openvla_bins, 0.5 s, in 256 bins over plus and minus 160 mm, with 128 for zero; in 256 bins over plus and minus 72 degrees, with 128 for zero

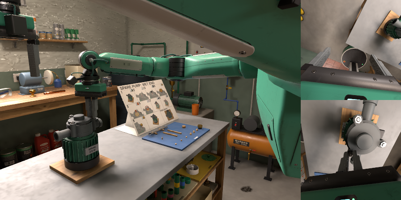R -227 56 836, 0 98 21, -96 -6 27, 12. L -293 -55 450, 1 98 21, 34 -20 92, 110. Base. Camera 1265, -1 -98 -21

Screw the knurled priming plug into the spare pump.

128 128 128 128 128 128 62 128 128 128 128 128 128 255 128 128 128
